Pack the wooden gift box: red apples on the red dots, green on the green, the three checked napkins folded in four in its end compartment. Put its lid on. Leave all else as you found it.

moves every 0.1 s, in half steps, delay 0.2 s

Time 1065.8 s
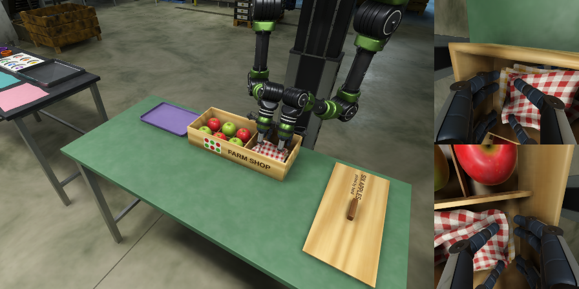C540 R557677476515596523550472582024t500479645i512520647m488520646e557653557 L577677464514596523450528418024t500521645i512480647m488480646e647653504

R499454498495500503500 L499452498495500503500
R499466498495500503500 L499466498495500503500
R500482500
hold
L501498502
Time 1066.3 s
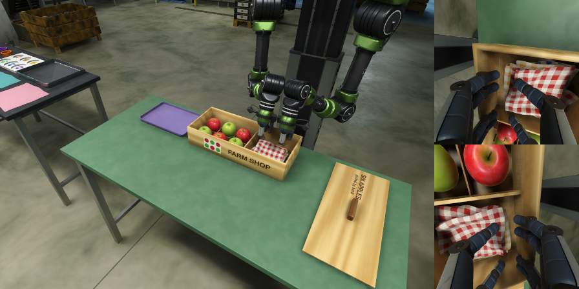C540 R557668476514597522550474582024t500479645i512520647m488520646e557652553 L577668464514597522450526418024t500521645i512480647m488480646e644653502

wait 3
R500498500t500497500i500503500m500503500 L500492500498498501500
Rt500495500i500504500m500504500 L499482498495498503500i500499500
R498496496t500495500i500505500m500505500 L499470494491498505500
R496494493i500504500 L500462491489496506500t500501500m500499500
R495492491t500496500i500505500m500505500 L501458486488492507500
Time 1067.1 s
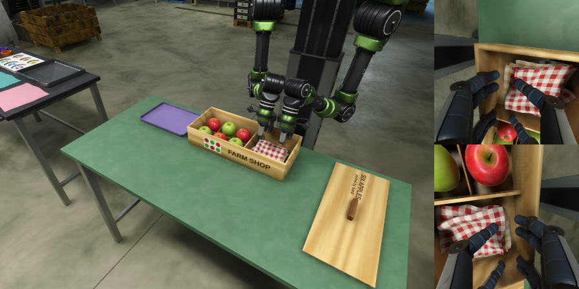C540 R557668476514597522550474582028t500477645i512522647m488522646e557652553 L577667463513597521450525417024t500521645i512480647m488480646e643653502

R494492489t500496500i500504500 L507456478487488505500t500502500i500499500m500498500
R492494489t500495500i500505500m500505500 L516462467486480503500
R490494485 L528472454488472502500t500502500i500498500m500498500
R489494483t500495500i500505500m500506500 L538482444489466501500
R491496482m500504500 L546488437491460500500t500502500i500498500m500498500
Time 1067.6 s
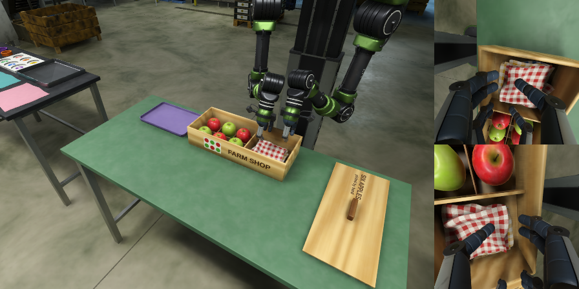C540 R555667473514597522550474582041t500470645i512529647m488528646e557652550 L577658459508599513455515412027t500523645i512479647m488478647e641652501

R491498482t500494500i500506500m500506500 L549492434492458498500
R491498480t500496500i500504500m500504500 L549492434492456498500t500502500i500498500m500498500
R495498478t500494500i500506500m500506500 L549494434493456499500
R498498479t500496500i500504500m500504500 L549494434493456499500i500498500m500498500
R501498477t500494500i500506500m500506500 L550494433493458499500t500501500
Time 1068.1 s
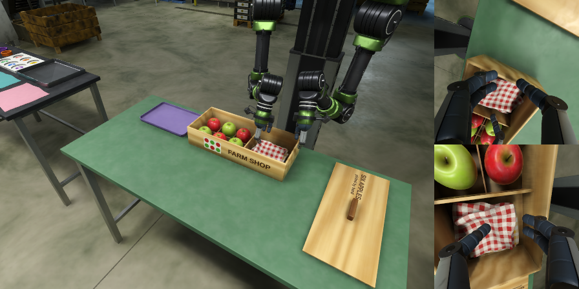C540 R553666469514597522550474582055t500463645i512535647m488535646e556651546 L586656445505600508483509402032t500525645i512476647m488476647e641652498

R503498476t500497500i500504500m500504500 L550492433491458500500t500502500i500498500m500498500
R506500477t500495500i500506500m500506500 L550492433491458500500
R508498477i500504500m500504500 L550494435494456501500t500502500i500498500m500498500
R511498478t500494500i500506500m500506500 L548496436494458501500m500499500
R512498480t500496500i500504500m500504500 L545498435494458501500t500502500i500498500m500498500
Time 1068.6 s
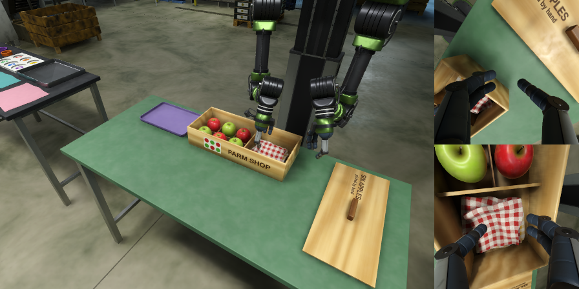C540 R553666463514597522550474582068t500457646i512542647m488542646e556650541 L597654429502600504516504401037t500527645i512474647m488474647e639651494

R514500484t500494500i500506500m500506500 L545502435496460500500
R516500487t500496500m500504500 L543504436496460500500t500502500i500498500m500498500
R517500489t500494500i500506500m500506500 L541510440496462500500
R518500491m500504500 L539512441496464500500i500498500m500498500
R516500492t500495500i500505500m500505500 L538516444497466499500
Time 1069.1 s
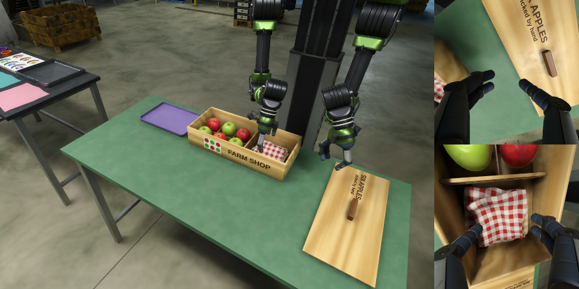C540 R556666459514597522550474582083t500449646i512550647m488550647e557649537 L607655414500600501546501411042t500530645i512472647m488471647e638650487

R514502493t500496500i500504500m500504500 L536518445498468501500t500502501i500498500m500498500
R512504493t500495500i500505500m500506500 L535520446500470500500
R512506496t500496500i500504500 L533520446500470500500t500502500i500498500m500498500
R508506498t500495500i500506500m500505500 L532520449499470498500
R506506499t500495500m500504500 L532520449497470499500t500501500
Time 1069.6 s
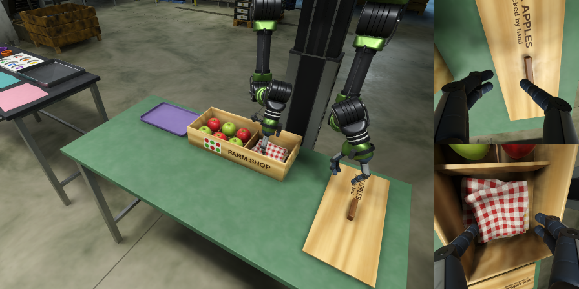C540 R559667457514597522550474582097t500442646i512556647m488557647e558648535 L615658401500600500568500426046t500532646i512469647m488469647e637648479

R503506501t500494500i500506500m500505500 L529518453497472499500t500501500m500499500
R501506502m500505500 L527516456500474500500
R499508503t500495500i500505500m500505500 L520512469500480500500
R499508503t500496500i500504500m500505500 L514508479500486500500
R499508503t500495500i500505500m500505500
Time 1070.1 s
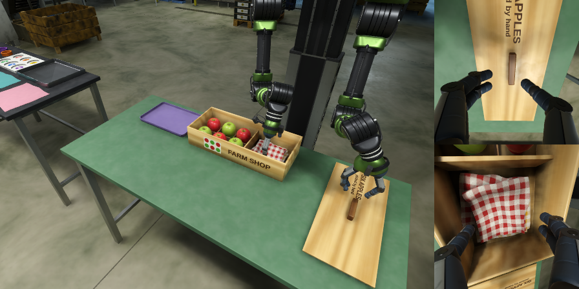C540 R560668456514597522550474582113t500434646i512564647m488564647e558648535 L622663390500600500582500443049t500533646i512468647m488468647e637645472

R502506504t500496500i500504500m500504500
R502506504t500496500i500504500m500504500
R499506503
R499506503
R499504503
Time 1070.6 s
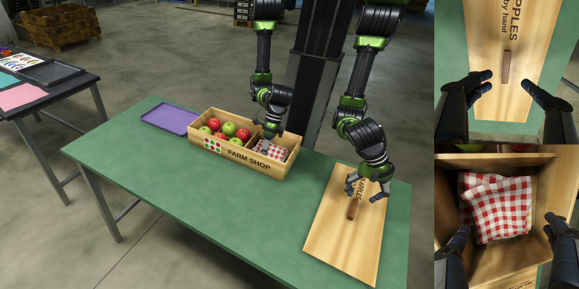C540 R560670456514597522550474582126t500428646i512571647m488571647e558649536 L624664387500600500586500448049t500534646i512468647m488468647e637644469

hold
R499500503
R499500503
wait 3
R498508501
R497518499
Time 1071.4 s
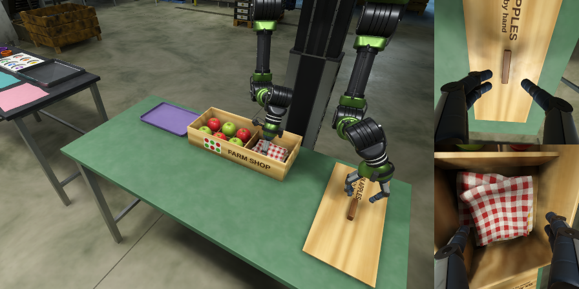C540 R560671456514597522550474582126t500426646i512573647m488573647e558649537 L624664387500600500585500448049t500534646i512468647m488468647e637644469

R497526499
R497530499
R497528499
R497526499
R498522501
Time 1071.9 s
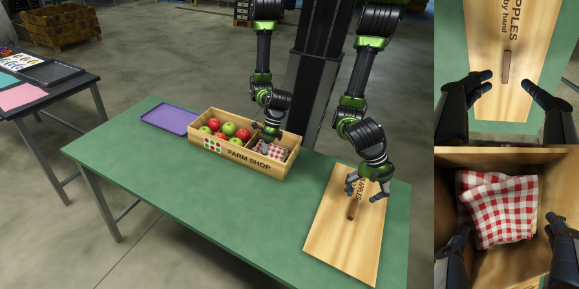C540 R560675455514596522550474582126t500426646i512573647m488573647e558649538 L624664387500600500585500448049t500534646i512468647m488468647e637644469

R499518503
R499512503t500499500
hold
hold
R501502502
